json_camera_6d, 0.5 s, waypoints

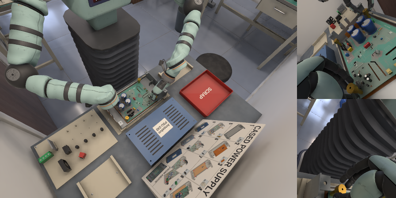R -193 -9 761, -8 47 88, -11 -88 46, 20, tips 13 23 104, 18 56 106, 3 56 105. L 39 -16 789, -7 47 88, 64 -65 40, 19, tips 13 -24 104, 18 -55 106, 3 -55 106. Base. Camera 731, 8 -47 -88
{"right": {"position": [-0.193, -0.009, 0.761], "rotation": [-0.991, 0.055, -0.124, -0.107, -0.880, 0.462], "gripper": 0.020, "thumb": [0.013, 0.023, 0.104], "index": [0.018, 0.056, 0.106], "middle": [0.003, 0.056, 0.105]}, "left": {"position": [0.039, -0.016, 0.789], "rotation": [-0.762, -0.592, 0.260, 0.644, -0.654, 0.398], "gripper": 0.019, "thumb": [0.013, -0.024, 0.104], "index": [0.018, -0.055, 0.106], "middle": [0.003, -0.055, 0.106]}, "base": [0.000, 0.000, 0.000]}

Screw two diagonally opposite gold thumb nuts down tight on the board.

{"right": {"position": [-0.193, -0.007, 0.764], "rotation": [-0.663, 0.629, -0.406, -0.744, -0.616, 0.259], "gripper": 0.019, "thumb": [0.013, 0.024, 0.104], "index": [0.018, 0.056, 0.106], "middle": [0.003, 0.055, 0.105]}, "left": {"position": [0.037, -0.015, 0.789], "rotation": [-0.996, -0.012, -0.090, -0.032, -0.879, 0.476], "gripper": 0.020, "thumb": [0.013, -0.023, 0.104], "index": [0.018, -0.055, 0.106], "middle": [0.004, -0.056, 0.106]}, "base": [0.000, 0.000, 0.000]}
